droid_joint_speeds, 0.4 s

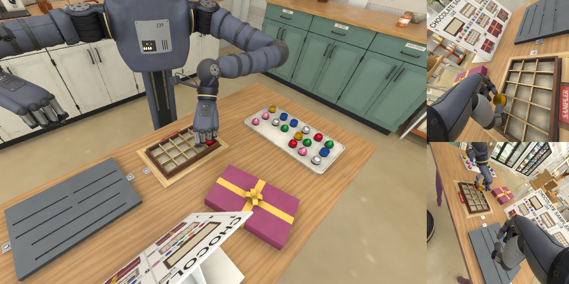R joints 80 70 -61 101 108 -78 -28, 501 -300 179, 0 0 -100, 50 87 0, 0, tips 17 35 107, 18 58 108, 7 43 74, -10 40 66, -21 39 60. L joints 76 38 -82 115 49 -72 57, 523 63 36, 0 0 -100, -92 38 0, 13, tips 17 -26 107, 17 -65 108, 6 -44 67, -10 -41 59, -21 -41 54. Torso joints 642. Base. Camera 966 -67 515, -64 26 -72, 33 94 4

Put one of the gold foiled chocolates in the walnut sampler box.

[0.00, 0.00, 0.00, 0.00, 0.00, 0.00, 0.00, 0.99, 0.000, 0.000, 0.000, 0.000, 0.000, 0.000, 0.000, 0.000, 0.000, 0.000, 0.000, 0.000, 0.000, 0.000, 0.000, -0.10, 0.02, -0.03, -0.02, -0.09, 0.10, -0.01, 0.89, 0.000, 0.000, 0.000, 0.000, 0.000, 0.000, 0.000, 0.000, 0.000, 0.000, 0.000, 0.000, 0.000, 0.000, 0.000, 0.000, 0.000, 0.000, 0.000]
